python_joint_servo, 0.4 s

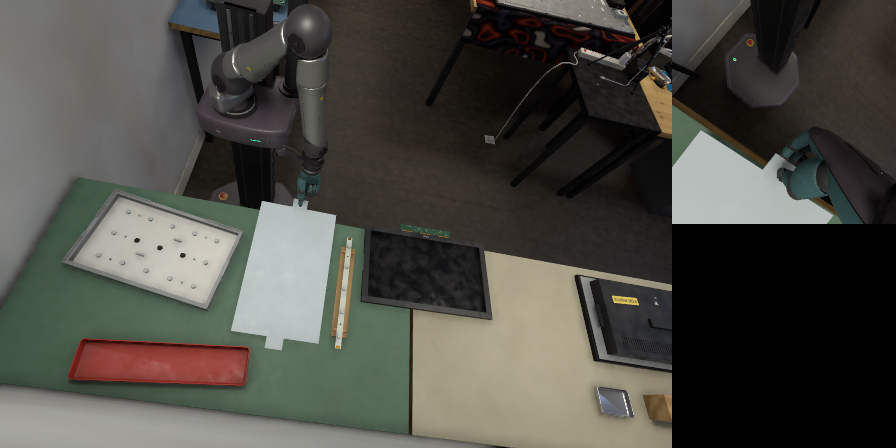R joints -64 44 5 128 -74 14 -42, 241 262 896, 74 3 -67, -67 -4 -74, 0, tips 14 47 121, 24 57 124, 7 57 125, -10 43 56, -22 41 51. Torso joints 799. Base. Camera 852 314 1922, -48 7 -87, -16 97 16
arm.servo_j([-1.123, 0.766, 0.092, 2.235, -1.291, 0.244, -0.727])
arm.gripper.move(0.000)
arm.move_thumb(0.014, 0.047, 0.121)
arm.move_index(0.024, 0.057, 0.124)
arm.move_middle(0.007, 0.057, 0.125)
arm.move_ring(-0.010, 0.043, 0.056)
arm.move_little(-0.022, 0.041, 0.051)
torso.move(0.799)
base.move(0.000, 0.000, 0.000)

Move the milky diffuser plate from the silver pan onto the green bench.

arm.servo_j([-1.229, 0.882, -0.040, 2.193, -1.435, 0.106, -0.553])
arm.move_thumb(0.021, 0.087, 0.091)
arm.move_index(0.019, 0.033, 0.111)
arm.move_middle(0.005, 0.033, 0.109)
arm.move_little(-0.021, 0.041, 0.051)
